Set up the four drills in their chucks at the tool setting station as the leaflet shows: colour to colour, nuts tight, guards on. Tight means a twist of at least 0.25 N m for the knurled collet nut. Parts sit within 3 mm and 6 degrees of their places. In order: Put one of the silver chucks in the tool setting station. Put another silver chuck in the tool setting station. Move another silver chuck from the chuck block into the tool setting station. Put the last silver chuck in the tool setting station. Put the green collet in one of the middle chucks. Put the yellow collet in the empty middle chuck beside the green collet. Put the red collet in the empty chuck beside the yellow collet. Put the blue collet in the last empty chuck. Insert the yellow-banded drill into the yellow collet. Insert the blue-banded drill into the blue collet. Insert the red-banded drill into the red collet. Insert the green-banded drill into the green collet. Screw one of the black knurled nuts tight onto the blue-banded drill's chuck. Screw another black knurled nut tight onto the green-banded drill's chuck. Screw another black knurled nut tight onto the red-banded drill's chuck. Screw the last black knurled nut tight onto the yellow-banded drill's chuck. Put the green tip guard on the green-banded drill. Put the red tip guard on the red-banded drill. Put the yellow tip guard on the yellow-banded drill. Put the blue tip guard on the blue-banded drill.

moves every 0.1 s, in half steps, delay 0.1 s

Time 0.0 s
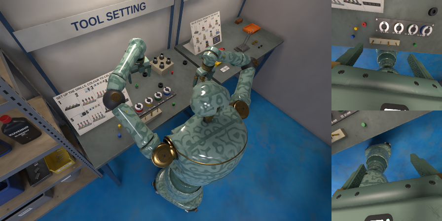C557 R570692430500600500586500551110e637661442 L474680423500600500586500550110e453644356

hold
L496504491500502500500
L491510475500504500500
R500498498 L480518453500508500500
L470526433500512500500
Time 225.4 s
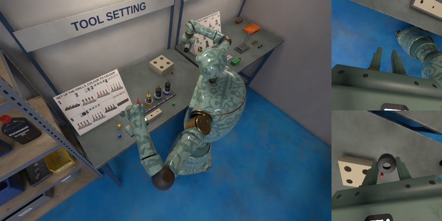C557 R561723557500600500596500471042e627683531 L476709346500600500573500569024e507673283

R434456408500464500500
R430482400498462498500
R427494397498462500500
R427498395498460500500
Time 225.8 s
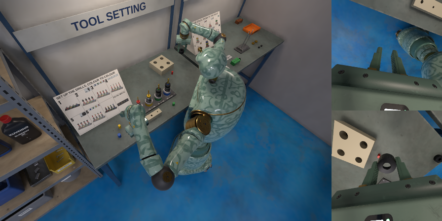C557 R547715536501600500600499498042e617681535 L475709346500600500573500569024e507674283

R427500395498460500500
R427500395498460500500e408488511
R427498395498460500500
R427498395498460502500
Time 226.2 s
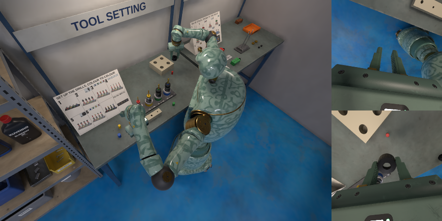C557 R531715514501600500596499528042e598679538 L475709346500600500573500569024e506674283

R429500394498458502500
R429500394498460500500
R427498395498460500500
R427498395498460500500
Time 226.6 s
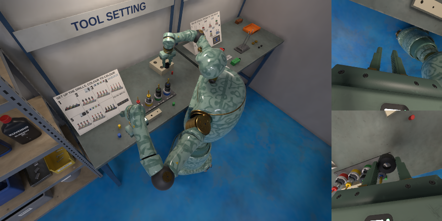C557 R515715491501600500583499555042e574677535 L475709346500600500573500569024e506674283

R429500394500460502500
R429500394500462502500
R429498394498464502500
R429500394498464502500e410496421
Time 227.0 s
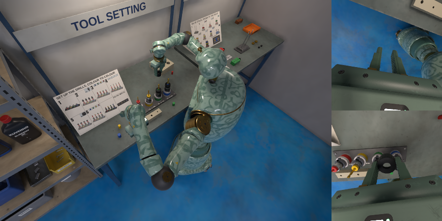C557 R500715469501600501564499577042e549674523 L475709346500600500573500569024e506674283

R429500394498464502500e417498413
R427500395498466500500
R427500395500466502500
R429500396500468502500
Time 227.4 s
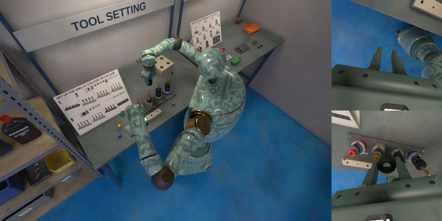C557 R484715446502600500542499591042e531672503 L475709346500600500573500569024e506674284

R435502403498472502500
R441508414499476504500
R459514439499484504500
R476518464500490502500e487520456
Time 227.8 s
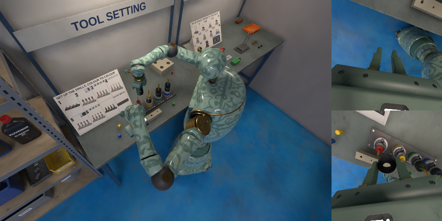C557 R470716427501600500523500597042e521669480 L475709346500600500573500569024e506674283

R490512484e494516479
R497504495e498502492
hold
hold
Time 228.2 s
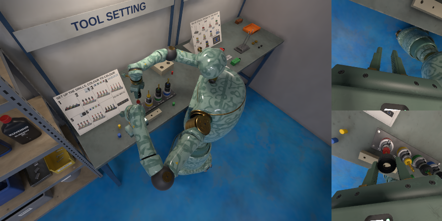C557 R468719424501600500520500598042e519671473 L475709346500600500573500569024e507674283

R498516500498500502500
R496534501
R496546501
R500552500
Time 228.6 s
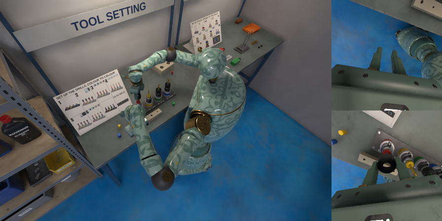C557 R467724424500600500520500598042e519674474 L475709346500600500573500569024e507674283

R502548500
R500538500
R500520502
hold
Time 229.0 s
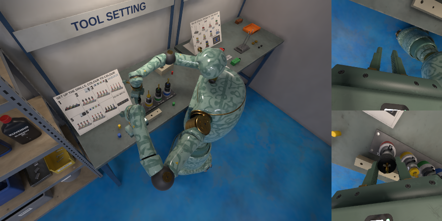C557 R467734423500600500520500598042e518680475 L475709346500600500573500569024e507674283

R502500500
hold
hold
R502502500
